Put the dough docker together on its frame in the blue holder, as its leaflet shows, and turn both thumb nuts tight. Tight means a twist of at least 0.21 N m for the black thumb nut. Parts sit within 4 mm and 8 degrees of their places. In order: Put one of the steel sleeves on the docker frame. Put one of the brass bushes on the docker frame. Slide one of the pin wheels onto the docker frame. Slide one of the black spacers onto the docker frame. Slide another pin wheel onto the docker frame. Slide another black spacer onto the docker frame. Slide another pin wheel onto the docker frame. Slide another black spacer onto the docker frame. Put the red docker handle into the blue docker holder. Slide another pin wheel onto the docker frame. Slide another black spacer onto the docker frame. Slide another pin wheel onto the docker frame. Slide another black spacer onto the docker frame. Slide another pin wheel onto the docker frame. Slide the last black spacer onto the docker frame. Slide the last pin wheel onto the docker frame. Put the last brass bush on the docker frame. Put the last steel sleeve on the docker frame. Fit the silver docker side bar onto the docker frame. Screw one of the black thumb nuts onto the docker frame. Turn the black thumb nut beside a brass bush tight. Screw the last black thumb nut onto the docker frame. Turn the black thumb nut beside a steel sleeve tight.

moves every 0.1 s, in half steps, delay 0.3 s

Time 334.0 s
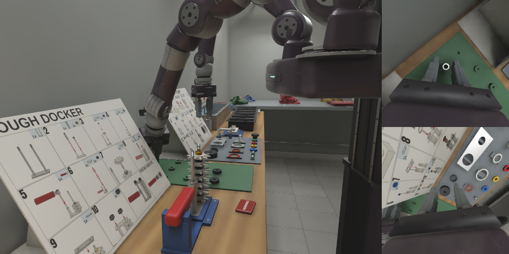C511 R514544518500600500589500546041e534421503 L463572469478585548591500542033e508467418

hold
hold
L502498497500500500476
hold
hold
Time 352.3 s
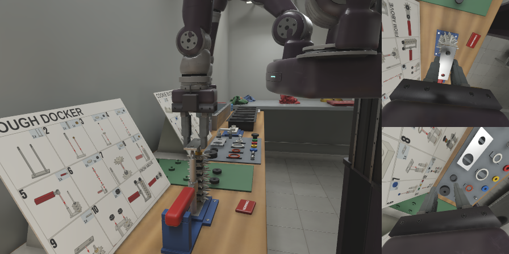C511 R514544518500600500589500546041e534421503 L502542395500600500596500473029e520417389

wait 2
L502502497
L502504497
L501506498
L501508498
L501508498
L501508498
L502508497
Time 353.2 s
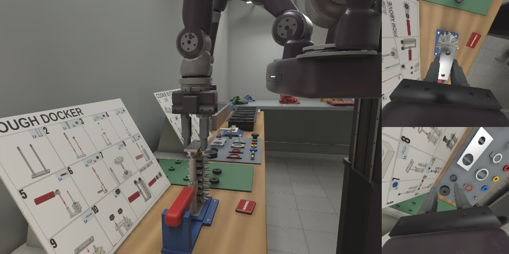C511 R514544518500600500589500546041e534421503 L503543394500600500596500473029e520418389

L502506497
L501506498
L501506498
L501504498
L501498498
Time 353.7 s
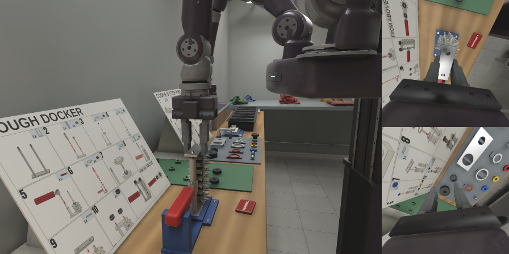C511 R514544518500600500589500546041e534421503 L503546394500600500596500473029e518421389

hold
hold
hold
hold
hold
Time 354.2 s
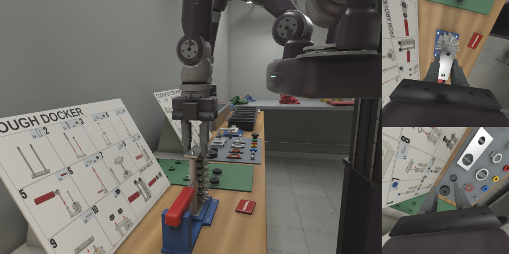C511 R514544518500600500589500546041e534421503 L503546394500600500596500473029e518421390

hold
L500500500
L502502501
L502504501
hold
L501500498
L501502496
L502502494
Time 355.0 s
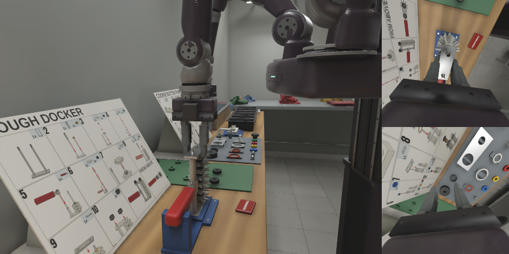C511 R514544518500600500589500546041e534421503 L502547395500600500596500473029e518422390

L502502494
L502504494
L503504492
hold
L504504495
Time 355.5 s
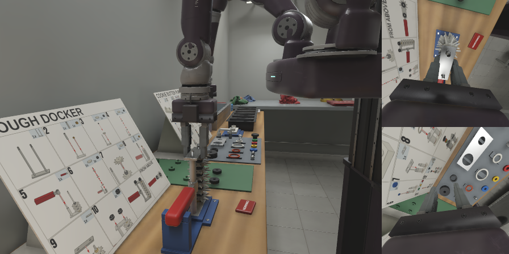C511 R514544518500600500589500546041e534421503 L502548395500600500596500473029e517422390

L504504498
L504502498
hold
hold
L502504497
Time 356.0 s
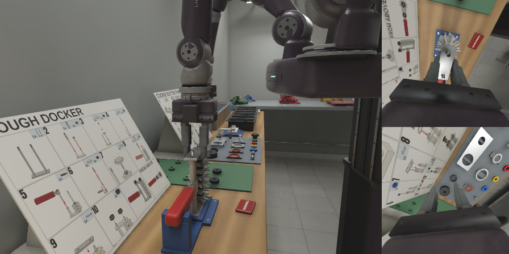C511 R514544518500600500589500546041e534421503 L502548395500600500596500473029e517422390

hold
hold
hold
L500498497
hold
hold
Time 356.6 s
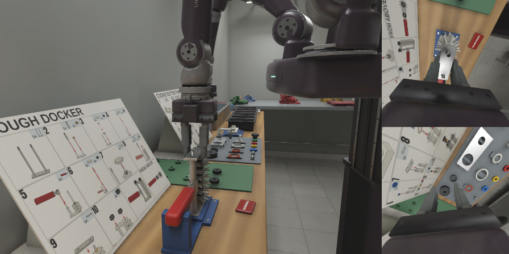C511 R515544518500600500589500546041e534421503 L502548395500600500596500473029e517422390

hold
L501498498
hold
hold
hold
L501498498500500500513
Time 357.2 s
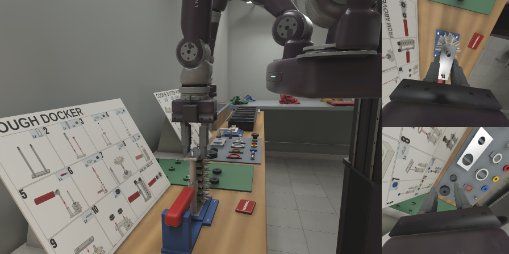C511 R514544518500600500589500546041e534421503 L502548395500600500596500473029e517422390

hold
L502500497
hold
R502498494500498500500 L502494497
R503504477500492500500 L502474497
R505510455500482500500 L503452492501502498500
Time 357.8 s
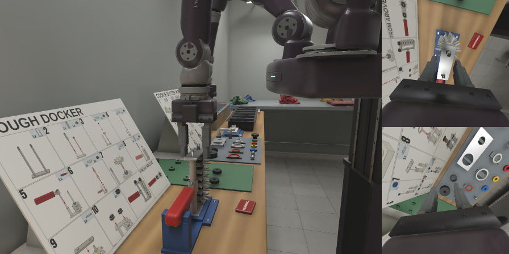C511 R514544518500600500589500546041e534421503 L502548394500600500596500473042e517422390

R503514434500474500500 L501448470499502492500
R505518420500468500500 L497454442496500482500
R502520413500466500500 L493464418498500473500
R502522413500466500500 L490470403501500473500
R505522412500466500500 L491472399504498482500
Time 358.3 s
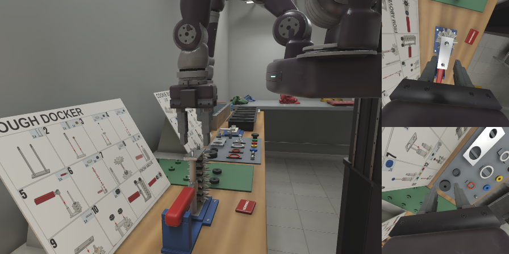C511 R515546510500600500582499557041e531422499 L502539392502600500596497472042e521415386

R508522412499466502500 L495474397505498494500
R508522412499466502500e494522429 L496472398505500504500e502496461
R509522413500466500500 L496472398503500510500
R509522413500466500500 L493472395502500514500
R507522414499466502500 L492472397498500516500
